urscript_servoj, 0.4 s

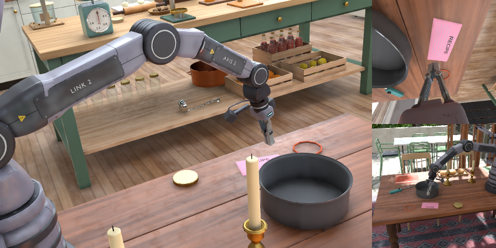R joints -9 72 53 0 41 -1, 639 97 855, 24 4 -97, -17 99 0, 0. Camera 68 -736 1394, 34 84 -43, 90 -43 -11
servoj([-0.1497, 1.2544, 0.9272, 0.0052, 0.7163, -0.0205])
rq_move(255)

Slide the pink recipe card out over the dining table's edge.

servoj([-0.1588, 1.4089, 0.7505, 0.0023, 0.7365, -0.0094])
